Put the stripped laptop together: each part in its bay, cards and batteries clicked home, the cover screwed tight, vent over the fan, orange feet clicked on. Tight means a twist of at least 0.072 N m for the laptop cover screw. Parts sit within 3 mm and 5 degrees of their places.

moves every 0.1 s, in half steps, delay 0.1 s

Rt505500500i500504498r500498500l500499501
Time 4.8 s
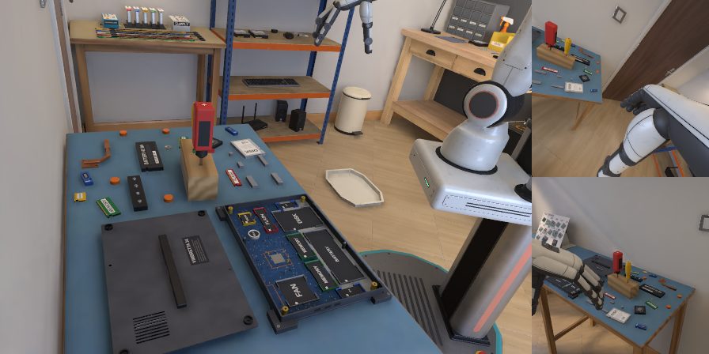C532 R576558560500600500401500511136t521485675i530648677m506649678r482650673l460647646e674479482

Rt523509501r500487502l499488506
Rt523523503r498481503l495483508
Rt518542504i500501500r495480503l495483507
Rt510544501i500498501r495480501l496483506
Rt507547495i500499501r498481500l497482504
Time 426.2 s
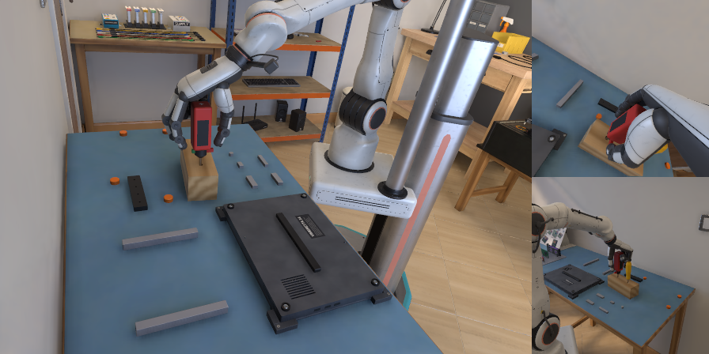C532 R480600447500600498404500471063t521524676i534608678m509609678r486558592l470554582e591511523

hold
Rl500501501
R502496501l500501501
R502490501
R501476503
R501462503
R501442503
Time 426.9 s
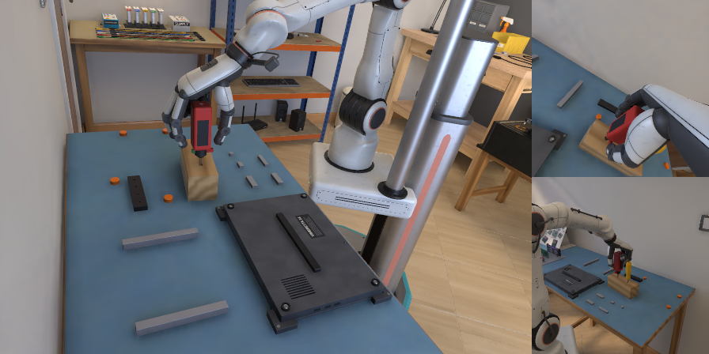C532 R480598447500600498404499471063t521524676i534608678m509609678r486557594l470555584e591511523

R502426501
R502416501
R502418501
R501434503
R501454503
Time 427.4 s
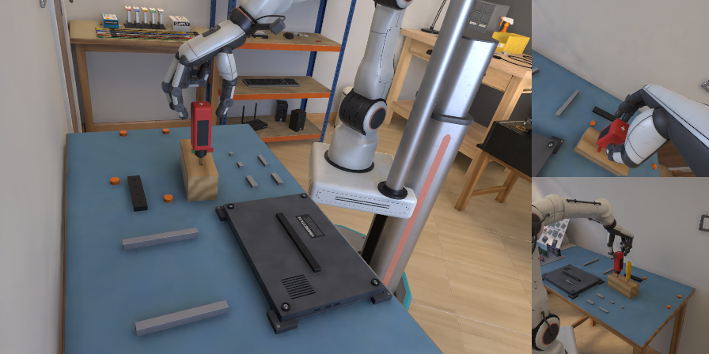C532 R480579447500600498404499471063t521524676i534608678m509609678r486557594l470555584e593510525

R501476503
hold
hold
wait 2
R501498503t500499501i500502501m500499499
Rt500491502i498512502m499485493
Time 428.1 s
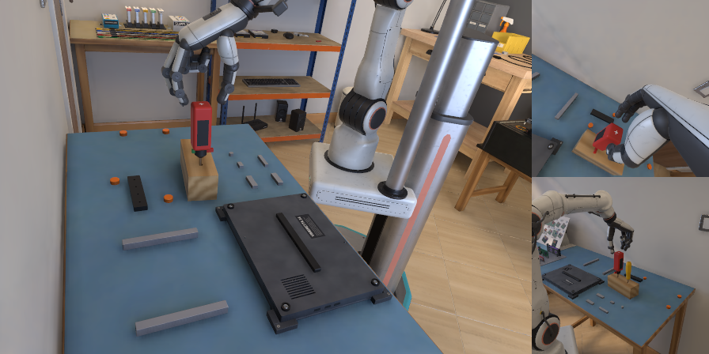C532 R480573447500600498404500471063t521524676i534608678m509609678r486557594l470555584e593510525

Rt500477502i494526502m498464471
Rt500467500i492529500m499456443
Rt500470497i492524497m501472445
Rt500482497i493516496m502490460
Rt500492498
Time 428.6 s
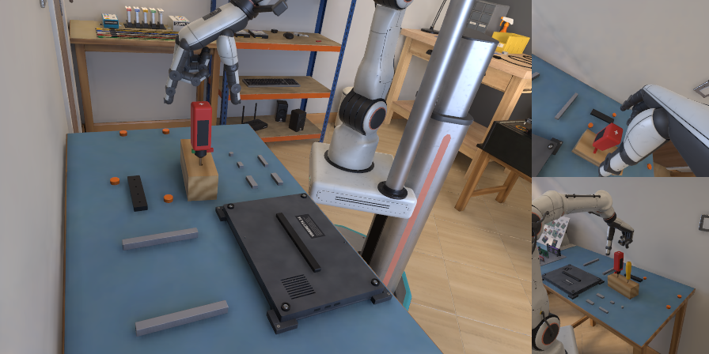C532 R480573447500600498404500471092t521489677i525642678m508563618r486557594l470555584e593510525

Rm500499491
hold
R499494502t500506502i499495502
R495484504t500512502i499489502
R487478507500498500500t500516501i500489501
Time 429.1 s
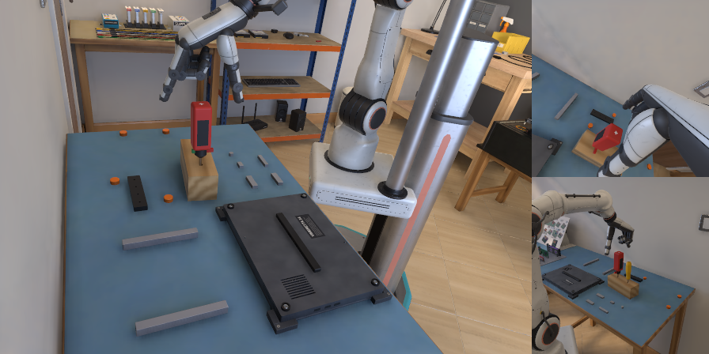C532 R480573447500600498404500471096t521487676i521646677m508562605r486557594l470555584e593510525

R477478510500494500500i500489500
R465486511500490500500t500509499i500489500
R458492512500488500500t500510500i500487500
R453500512500486500500t500514500i500487500
R452506511499484502500t500513500i500488500
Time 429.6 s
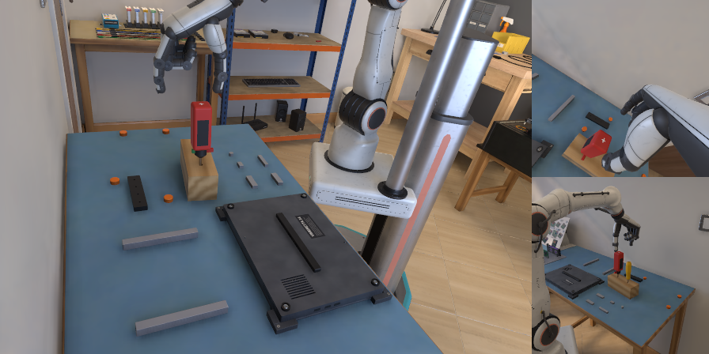C532 R472569449501600499407500463066t521507677i521625678m508562605r486557594l470555584e589511522

R452512511499482502500t500511500i500487496
R454516510499482502500t500509496i500488489
R459520506499482502500t500509490i501488482
R463522501499482502500t501510483i502489483
R464526500499482502500t501507486i502490490
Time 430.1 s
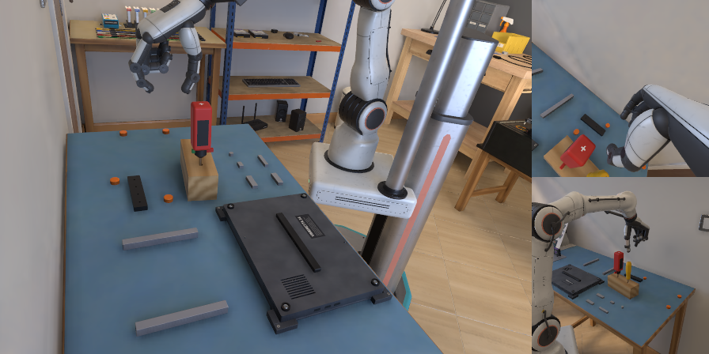C532 R459573451501600499415500448037t522525670i522604663m508562605r486557594l470555584e579513518

R468528497499482502500i502490496
R473530495497482501500t501506493i501494499
R477530493497482501500t502511495i501495499
R479530494500484500500i500497500
R480532492500482500500t499498502i500498499
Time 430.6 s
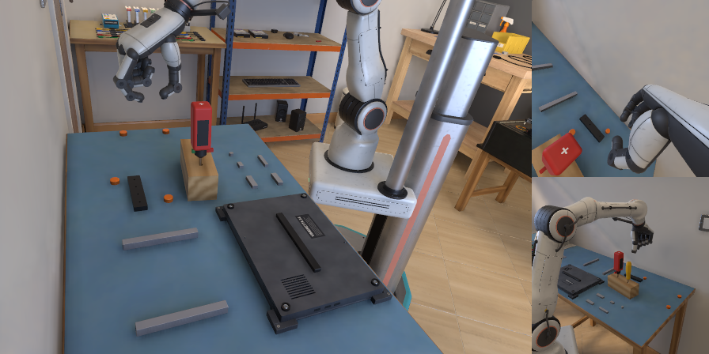C532 R451582449501600499425500434019t524537655i525593656m508562605r486557594l470555584e568516515

R482532491499482502500t500505497i501489496m500500497r500500497l500500498
R483534494499482502500t500502500i500499500m500500501r500500501l500500501
R483532494499482502500t501506497i500496499m501500500r500500499l501500500
R481534493497482501500t501501501i499505502m500501502r500500502l501500501
R483534494498482499500
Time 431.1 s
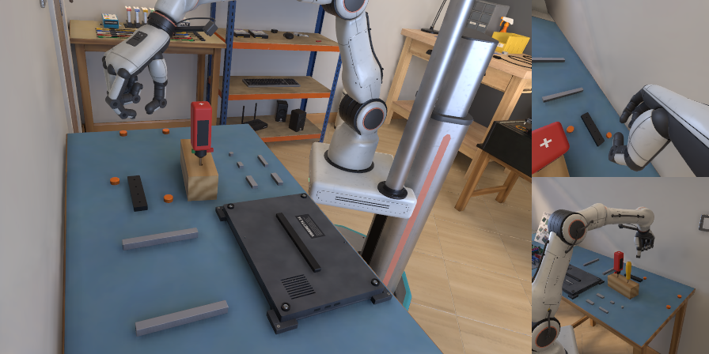C532 R445591446500600500438500422011t524542654i525589655m509561604r486557593l470555584e559520513

R483534494500482500500
R483534494499482502500m500500501
R482536495499482502500
R479536496499482502500
R479538496500482500500
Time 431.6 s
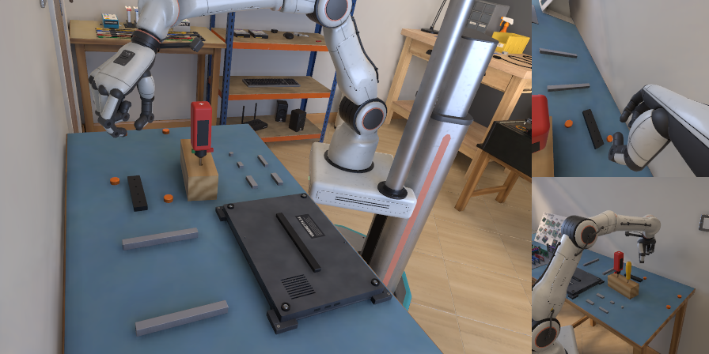C532 R440601444500600500453500412013t525542655i524592656m509562606r486557594l470555584e549525510

R479540498500482500500
R479542498498482499500
R479542498497484501500
R479542501499484502500
R481538502499486502500
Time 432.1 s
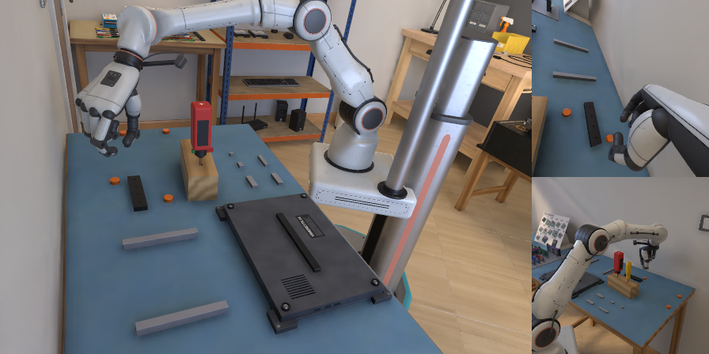C532 R434613443500600500468500405013t525542655i524592656m509562606r486557594l470555584e538535508

R484536501500488500500
R487532500500490500500
R488530501500492500500
R494524504
R496520503
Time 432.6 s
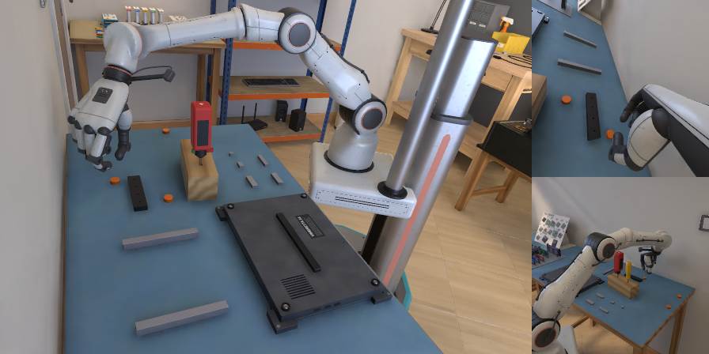C532 R429623443501600500478501402013t525542655i524592656m509562606r486557594l470555584e530543506

R499512502499500502500
R502506501
hold
hold
hold
R502518501
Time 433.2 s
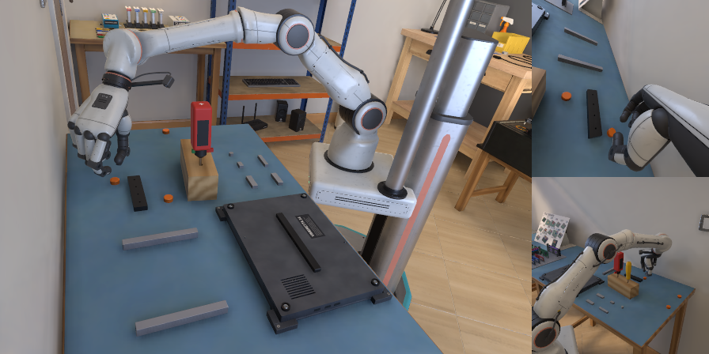C532 R429626443500600500478500402013t525542655i524592656m509562606r486557594l470555584e529544506

R502538501
R502542501
R502532501
R501522503
R501516503
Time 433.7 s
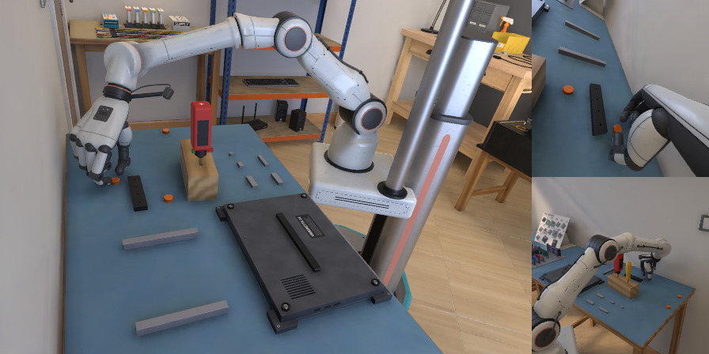C532 R429634443500600500478500402013t525542655i524592656m509562606r486557594l470555584e527546506

R502508501
hold
hold
Rt500503500i500498501
Rt500505500i501496501
hold
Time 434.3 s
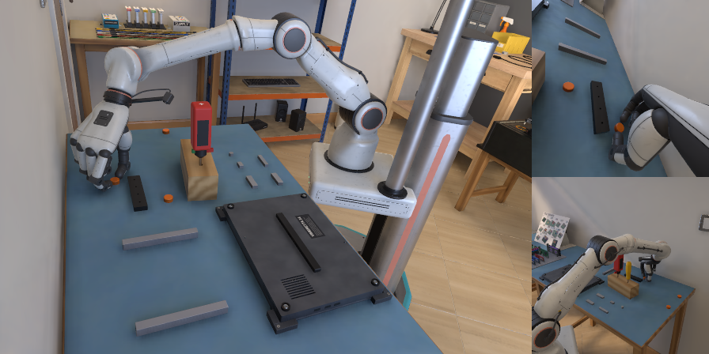C532 R429636443500600500478500402012t525543655i525591656m509562606r486557594l470555584e527547506

R503502504t500503500i501495500
Rt500502500i500495500
Ri500495500
Rt500499499i500499499m500500499r500500499
Rt500501498i500498498m500500495r500500496l500501497
Rl501500496
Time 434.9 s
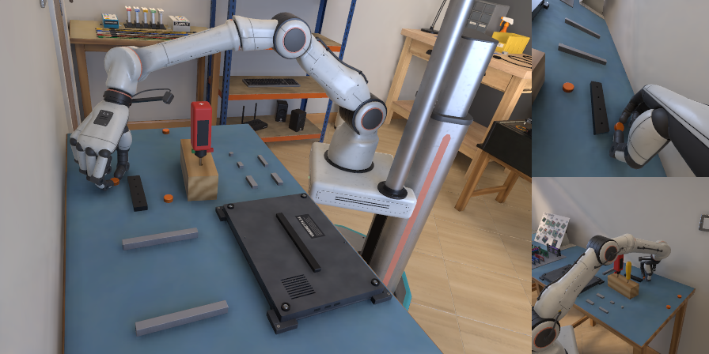C532 R429636443500600500478500402006t525547655i525586657m509562605r486557594l470555584e527547506

Rt500504499i500496500m500500495r500500496l501501496
Rm500500495r500500496l501501496
Rr500500496
Rm500500496r500501496l500501497
Rm500500496r500501496l500501497
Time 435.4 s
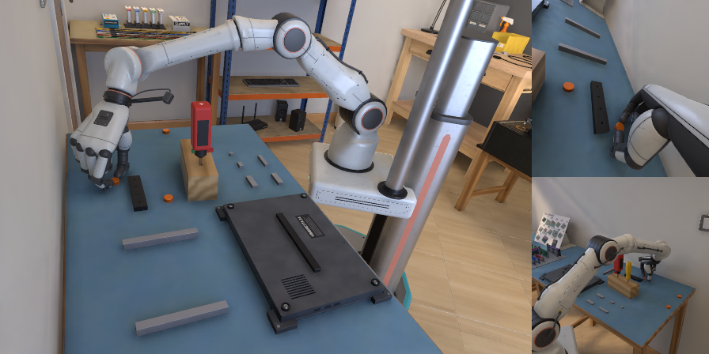C532 R429636443500600500478500402006t524547654i525586656m509562597r486557587l470557578e527547506

R503498504m500500496l500501497
R503494504m500501497r499501497
R503484504
R504472497t501504499i501496498m500501499r499502498
R509460482
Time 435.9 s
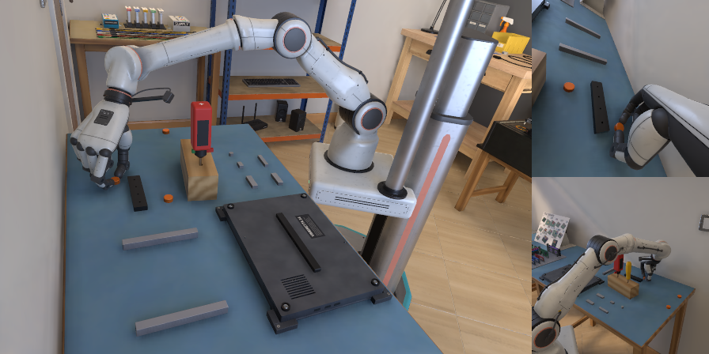C532 R429635444500600500478500402006t524547654i525585657m509563592r486558583l470558575e527546506

R518452464
R529446443
R538446425
R549452413
R555458411
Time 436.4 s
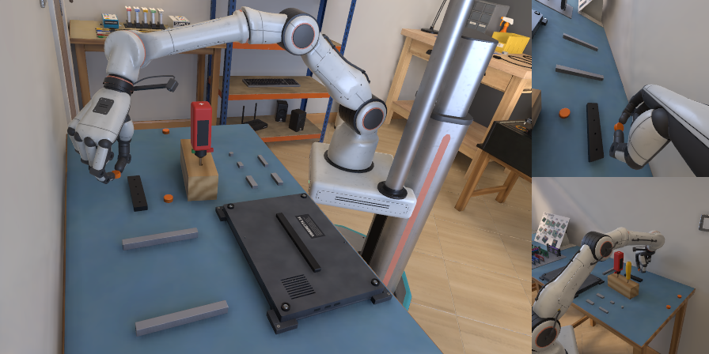C532 R434623431500600500478500402006t525547655i525585656m509563592r486560582l469558575e532543502

R563464413
R567470418
R573478418498504499500
R579484421498508499500
R583492426497510501500
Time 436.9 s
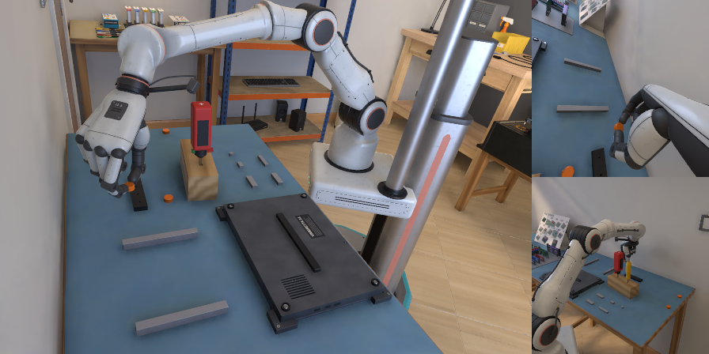C532 R451614407500600501477501403006t525547655i525585656m509563592r486560582l469558575e541537494

R588496430499512502500
R592500435500514500500
R593502437500514500500
R594504440497516501500
R595504441497516501500
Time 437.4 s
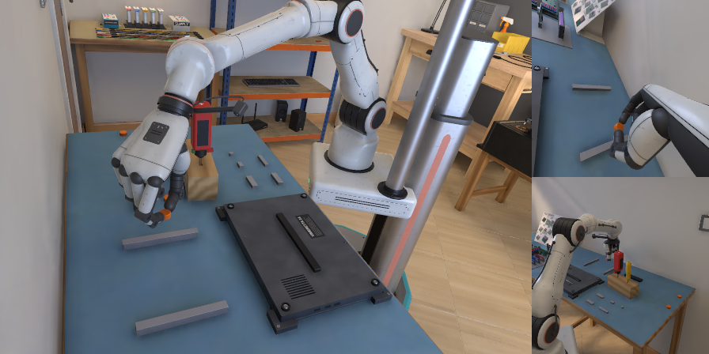C532 R474614388500600501465501406006t525547655i525585656m509563592r486560582l469558575e555530489

R599506443500516500500
R598508445500516500500
R597508446500516500500
R599510447500514500500
R599512447500514500500
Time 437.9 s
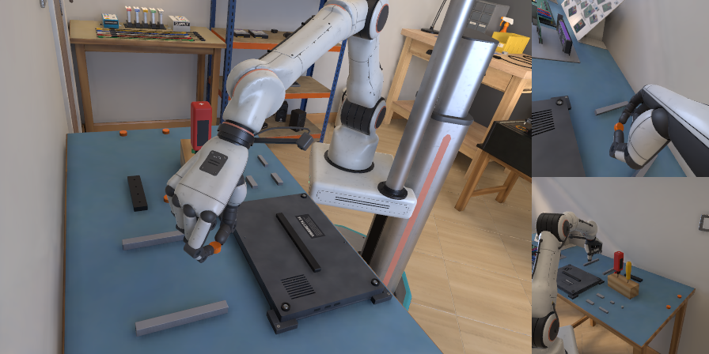C532 R500617372500600500451500413006t525547655i525585656m509563592r486560582l469558575e568525486

R598514449498514499500
R592516453498512499500
R581520461500508500500
R565524470500506500500
R544524480
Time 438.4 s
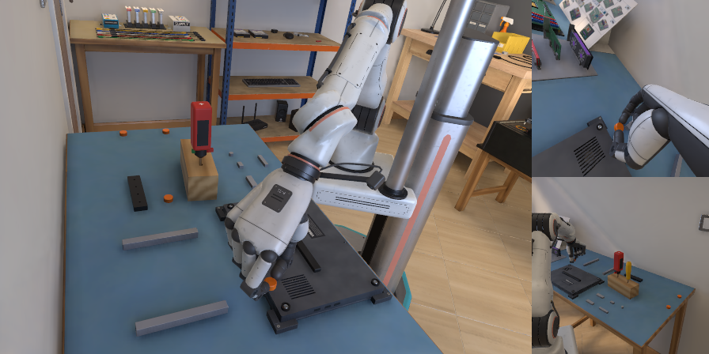C532 R524621358500600500442500419006t525547655i525585656m509563592r486560582l469558575e577526480

R522514491
R507504499
hold
hold
hold
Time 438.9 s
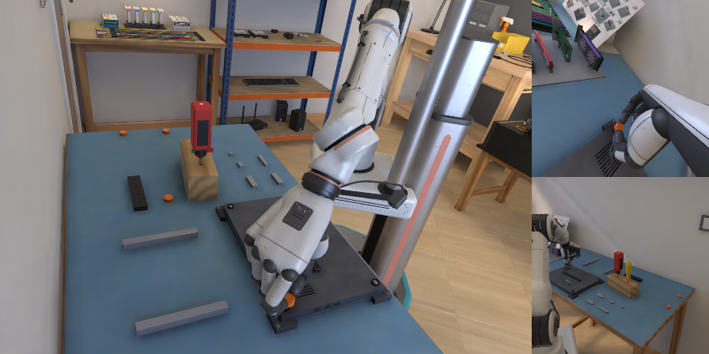C532 R530625355500600500441500420006t525547655i525585656m509563592r486560582l469558575e579527478

hold
R499504502
R497512501
R497514501
R499510502
R501506503
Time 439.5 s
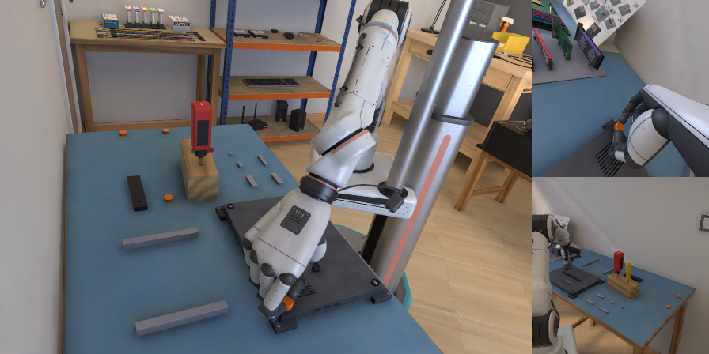C532 R530627355500600500441500420006t525547655i525585656m509563592r486560582l469558575e578528477

R501504503
R499504502
R499504502
R501504503
hold
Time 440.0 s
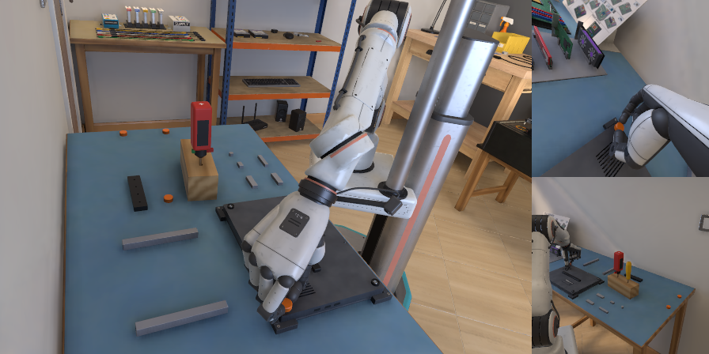C532 R530628355500600500441500420006t525547654i525585656m509563592r486560582l469558575e578528477

hold
Rt499502500i500497499
R501500503t500501500i500499500
Rt500499500i500501500l500500501
R499498502t500498500l500500501
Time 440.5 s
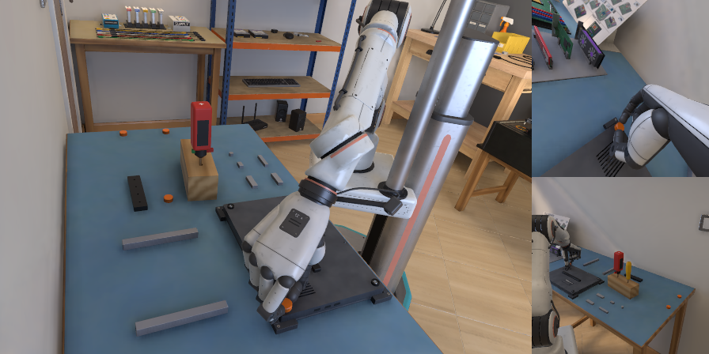C532 R530628355500600500441500420006t524548654i525586657m509563592r486560582l469558575e578528477

R499492502t500497500i500502499l501500500
R499482502t501498500i500503500l501500500
R496480498t501497500
R495486493t500498500i499503500m500499505r500498504l501498503
R490492484m500499508r501496505l501497504
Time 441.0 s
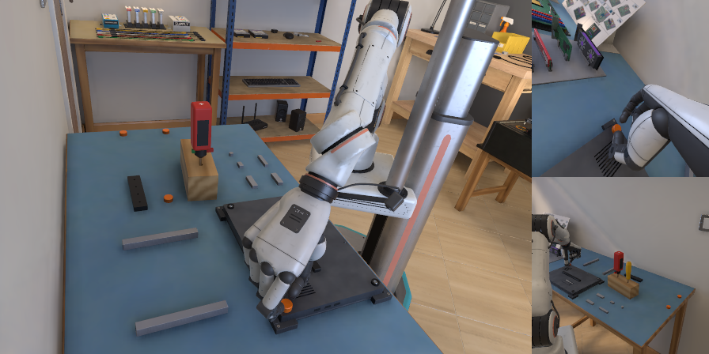C532 R530626355500600500441499420011t525544654i525589657m509563592r485560582l469558575e578527477

R485494477m500500509r500498509l501497505
R486500479t499499501m500500508l501498504
R492506489m500499505r500501505l501500502
R497508496m500500503r500500503l501500503
R497510501m500500502
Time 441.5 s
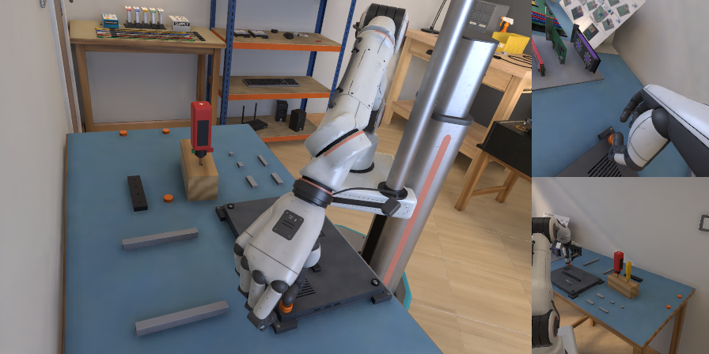C532 R527626350500600500441500420013t524542655i524592656m509562603r486557591l470554581e576531473

R499508502r500500502l500500502
Rl500501502
hold
hold
R501512503
R501518503t501501501
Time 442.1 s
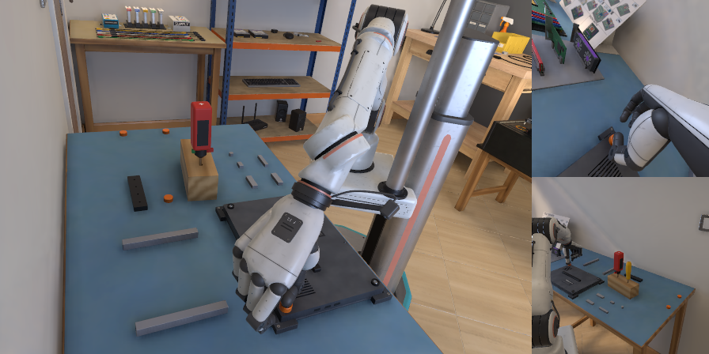C532 R527627350500600500441500420014t524542654i524592657m509562605r486557594l470555585e576531473

R501526503
R498534504
R498538504t501501503
R498538504
hold
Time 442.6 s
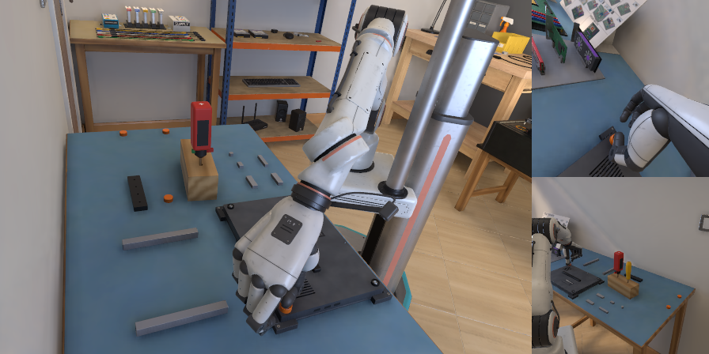C532 R527628350500600500441500419013t524542652i524592657m509562605r486557594l470555585e576532472

R498534504t502501505
R498524504
R498510504t502501506
R498496504t502500506
R499486502
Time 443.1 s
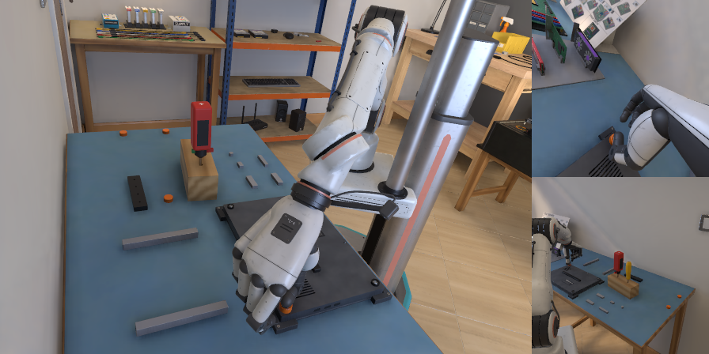C532 R527627350501600500441501419012t524543655i524592657m509562605r486557594l470555585e576532472

R499486502
hold
Rt499500497
R501498503
R500494504t499499497
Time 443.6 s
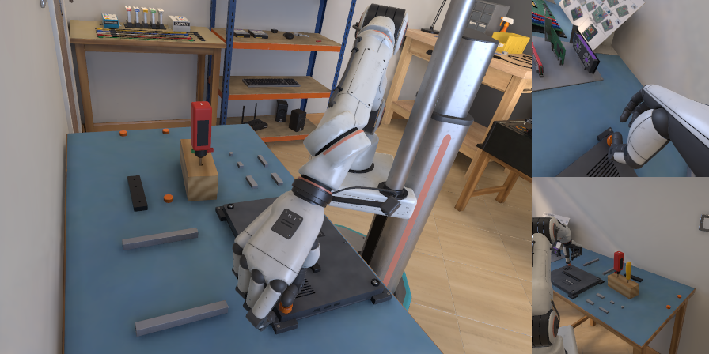C532 R526625350500600500441500420013t525543657i524592657m509562605r486557594l470555585e576531473

R490478515500496500500
R478460529500490500500
R461454550498480499500
R450462567498472499500
R442470574500466500500
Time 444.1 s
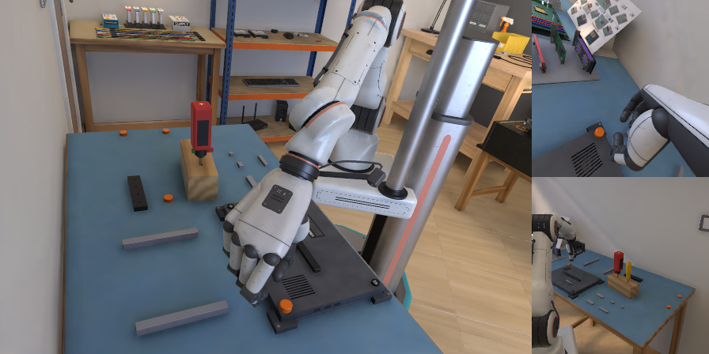C532 R521618358499600499450499414014t524542655i524592657m509562605r486557594l470555585e575527479

R446478571501464498500
R446486569501464498500
R446490569501464498500
R446492569501462498500
R448492566501460498500
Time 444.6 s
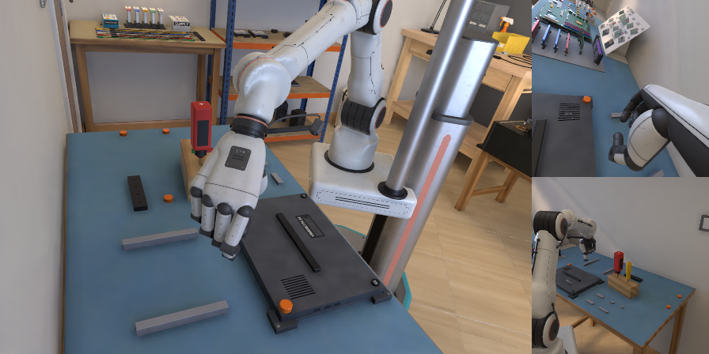C532 R506613376499600500481499402014t524542655i524592657m509562605r486557594l470555585e569523490

R451496565501462498500
R451498565501462498500
R452500563501462498500
R451504565501462498500
R451506565501462498500
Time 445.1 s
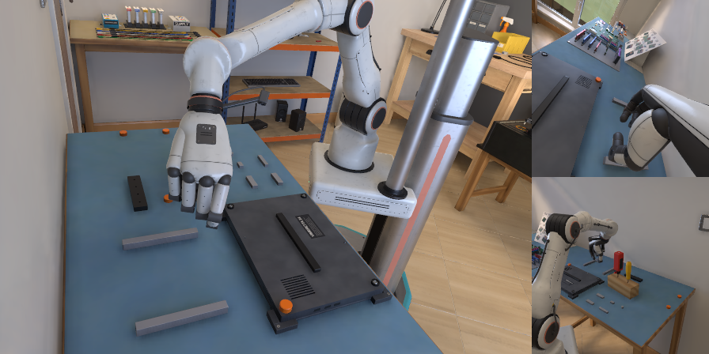C532 R493612393499600499517499401014t524542655i524592657m509562605r486557594l470555585e559526493

R450506567501462498500
R450510567504462497500
R448512570504462497500
R445518573503462499500
R443520576503462499500
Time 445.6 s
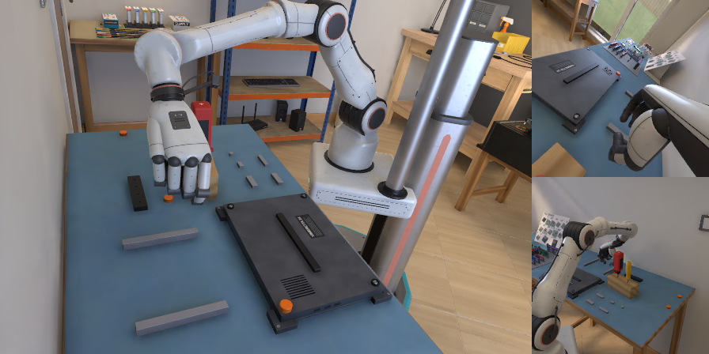C532 R479615411500600498550499414014t524542655i524592657m509562605r486557594l470555585e546534493

R444526575503464499500
R446532571504468497500
R459538558504476497500
R473540540504486500500
R486528522504494500500
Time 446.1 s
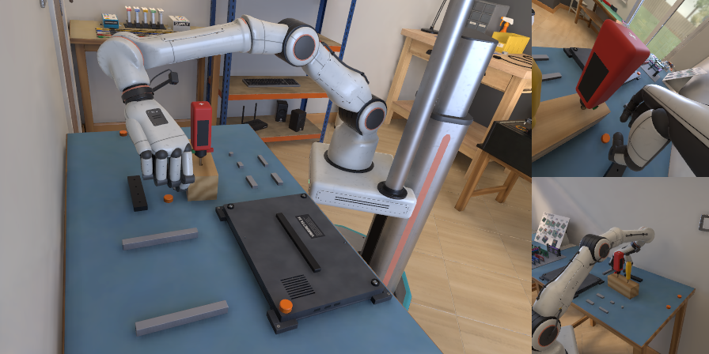C532 R465623428500600498572499431014t524542655i524592657m509562605r486557594l470555585e531548494

hold
R503500504
R504498502
hold
R502514501
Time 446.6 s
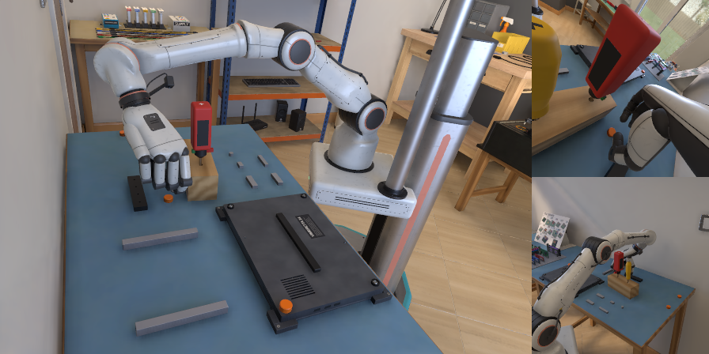C532 R464626430500600500573500432014t524542655i524592657m509562605r486557594l470555585e529551494

R504532502
R504540502
R504536502
R502526501
R502518501
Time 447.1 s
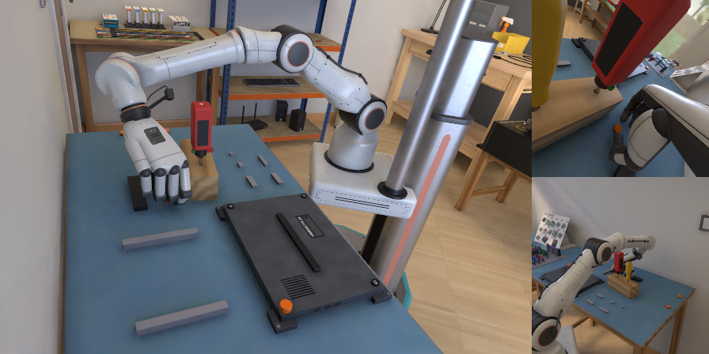C532 R465634430501600500573500432014t524542655i524592657m509562605r486557594l470555585e528552493

R501508503
hold
R501502503
Ri500500501
Rt500501500
Rt500505500i500496501
hold
Ri500496501
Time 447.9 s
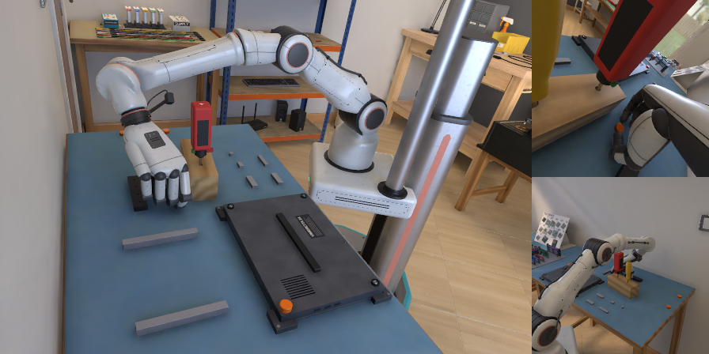C532 R465636430501600500573499432010t524544655i525590656m509562605r486557594l470555585e528553493

Rt500502500i501495500
R500504504t500502500
Rt500502500i501495500
Rt500499499i500499500
Rt500501498i500497499m500500497r500500497l500500497
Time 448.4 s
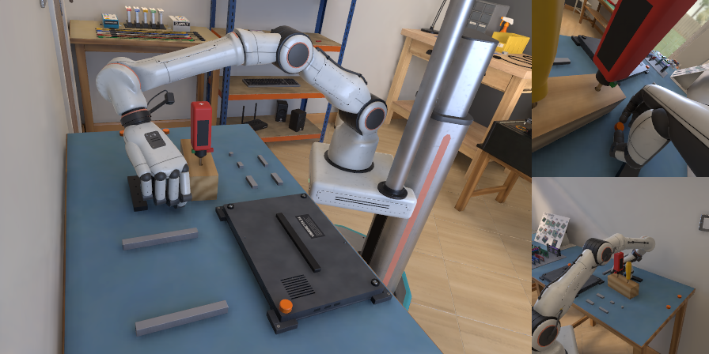C532 R465636430501600500573499432006t524547655i525587656m509562605r486557594l470555585e528553493

Rm500499495r500500496l501500496
Rt500503499r500500496l501501496
Rm500500495r500500496l501501496
Rm500500495r500500496l501501496
Ri500497500r500500496
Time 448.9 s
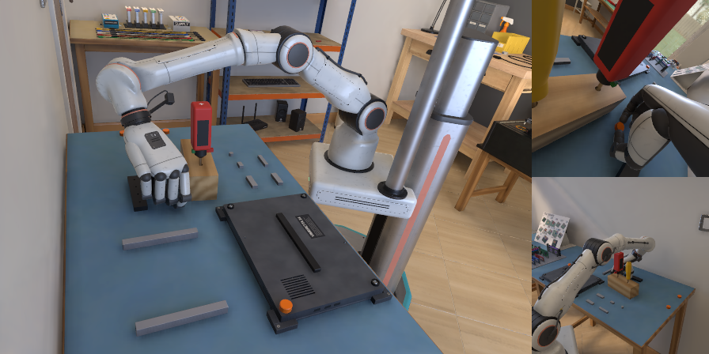C532 R465636430501600500573499432005t524547654i525587655m509561599r486557589l470556579e528553493

Rm500500496r500501496l500501497
Rm500501496r500501496l500501497
R500498504
R500496504m500502498r499502498l500501498
R500488504i501497499
